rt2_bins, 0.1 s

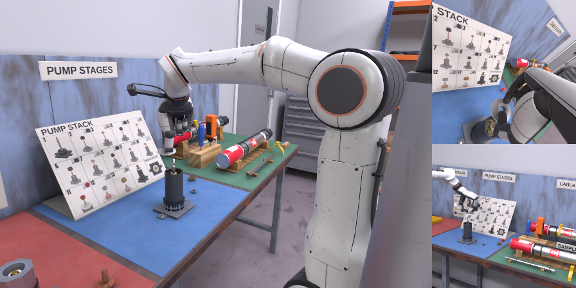R 628 -7 1007, 5 0 -100, 90 -43 5, 10, tips 25 44 155, 25 88 156, 9 64 89, -15 61 79, -31 59 72. Camera -103 382 1281, 75 -60 -30, -62 -79 3

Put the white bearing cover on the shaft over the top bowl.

0 123 126 126 128 128 128 255 128 128 128 128 128 128 128 128 128 128 128 128 128 128 128
